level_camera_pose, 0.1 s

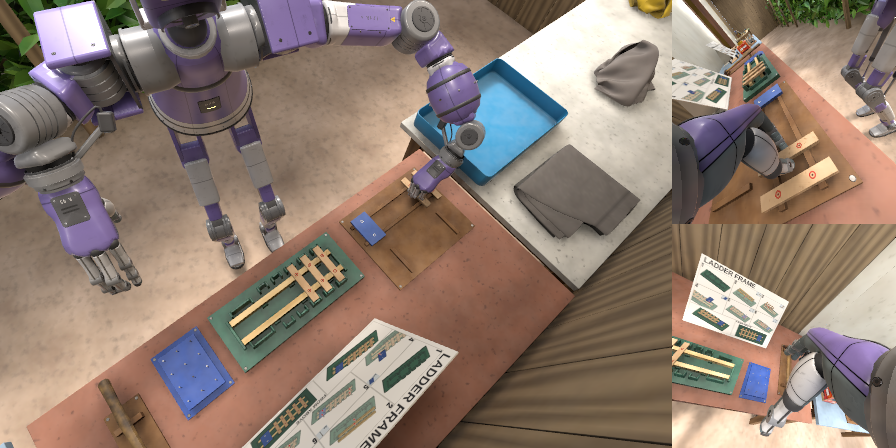R -291 588 222, 0 100 0, 42 0 -91, 96, tips 15 -12 123, 21 106 124, 4 106 125, -13 107 122. L 305 946 555, 0 100 0, 77 0 64, 4, tips 15 -34 124, 16 -63 126, 6 -43 71, -10 -40 63. Base. Camera 1770, 7 90 42, 100 -8 0
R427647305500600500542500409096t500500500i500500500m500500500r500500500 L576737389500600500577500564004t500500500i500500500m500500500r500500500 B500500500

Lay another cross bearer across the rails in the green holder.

L576737389500600500577500564000t501493498i501508498m500500498r500500498
